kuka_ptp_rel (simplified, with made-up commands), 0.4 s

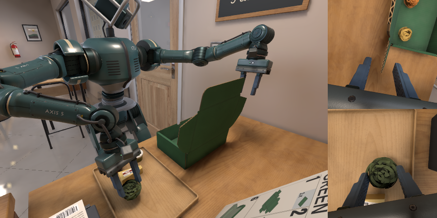R joints 83 57 -101 104 69 -62 48, 498 -263 859, 29 4 -96, 11 -99 -1, 51. L joints 87 23 -56 43 77 -106 -79, 622 234 1051, -1 -23 -97, -99 13 -2, 41. Torso joints 393. Base. Camera 797 -419 1235, -64 65 -40, 72 69 -2

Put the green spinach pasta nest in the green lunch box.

R: PTP_REL {A1 3.04, A2 -8.76, A3 2.28, A4 6.49, A5 -0.72, A6 -9.11, A7 14.59}
R: GRIP(48.6)
L: PTP_REL {A1 -0.53, A2 0.21, A3 0.00, A4 0.48, A5 -0.02, A6 0.34, A7 0.11}
SET_torso({t1 4.3})
